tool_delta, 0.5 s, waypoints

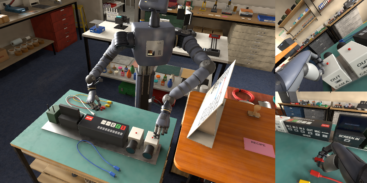R -243 941 1025, 51 84 -19, -35 0 -94, 6, tips 15 36 124, 24 57 126, 6 58 125, -10 40 62, -21 40 56. L 146 867 722, -11 94 -33, 29 35 89, 3, tips 16 -43 120, 23 -61 125, 6 -62 125, -9 -40 65, -21 -39 59. Base. Camera 979, 2 60 80, 100 -4 0

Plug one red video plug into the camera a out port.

R572505503508524531494t503519493i498489496m499492496r500501495l500501497 L499502504499500500525t498525506i500499500m500499500r500500501l500500501
